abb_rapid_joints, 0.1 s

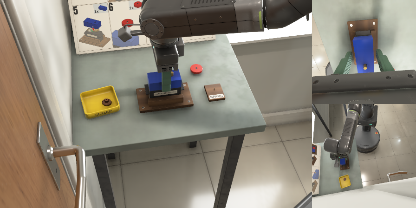R joints 7 54 50 0 75 -23, 706 -142 78, 0 0 -100, 28 -96 0, 54. Torso joints 371. Camera 633 517 739, 9 -65 -75, -99 -12 -2
MoveAbsJ [6.8,54.3,50.4,0.1,75.2,-22.8], vmax, fine, tool0;
g_MoveTo 53.9;
Set_torso [370.7];

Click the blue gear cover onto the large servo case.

MoveAbsJ [6.7,54.3,50.2,0.1,75.4,-22.8], vmax, fine, tool0;
g_MoveTo 58.3;
